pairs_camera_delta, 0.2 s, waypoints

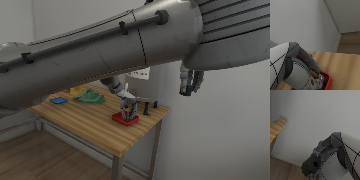R 199 -6 627, -11 95 28, 68 -14 72, 36, tips 14 26 134, 26 78 135, 7 77 135, -11 73 132. L -37 135 845, -10 95 29, -95 -1 -30, 15, tips 16 -35 135, 25 -66 136, 6 -65 136, -11 -61 132. Camera 1226, 10 -95 -29

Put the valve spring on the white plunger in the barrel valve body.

R: position x=-1 y=+0 z=+0 rotation rx=+0.2 ry=-0.2 rz=-0.1 grip=-15 thumb thumb_x=-1 thumb_y=+31 thumb_z=-10 index index_x=-3 index_y=-21 index_z=-6 middle middle_x=-1 middle_y=-11 middle_z=-3 ring ring_x=+0 ring_y=+0 ring_z=+0 | L: position x=+6 y=-57 z=-17 rotation rx=+0.5 ry=-5.3 rz=-1.5 grip=-15 thumb thumb_x=+1 thumb_y=-9 thumb_z=-2 index index_x=+0 index_y=+5 index_z=-1 middle middle_x=+0 middle_y=+3 middle_z=-1 ring ring_x=+0 ring_y=+2 ring_z=+0
